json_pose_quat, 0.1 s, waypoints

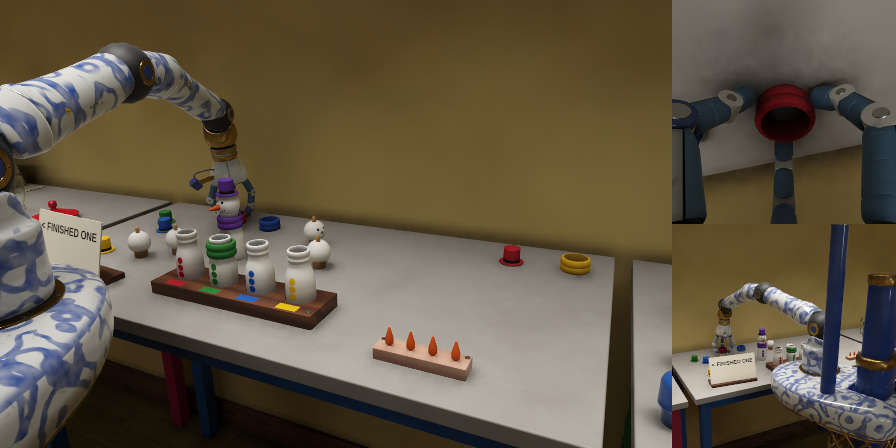R 725 -105 19, 14 -3 -99, 92 38 12, 51, tips 0 -35 146, 28 17 147, -28 16 146. Base. Camera -470 -479 392, 94 10 -31, 9 -99 -4
{"arm": {"position": [0.725, -0.105, 0.019], "rotation": [0.069, 0.558, 0.826, 0.026], "gripper": 0.051, "thumb": [0.000, -0.035, 0.146], "index": [0.028, 0.017, 0.147], "middle": [-0.028, 0.016, 0.146]}, "base": [0.000, 0.000, 0.000]}

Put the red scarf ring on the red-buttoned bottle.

{"arm": {"position": [0.725, -0.104, 0.017], "rotation": [0.070, 0.558, 0.826, 0.028], "gripper": 0.043, "thumb": [0.000, -0.032, 0.147], "index": [0.024, 0.014, 0.147], "middle": [-0.024, 0.014, 0.147]}}
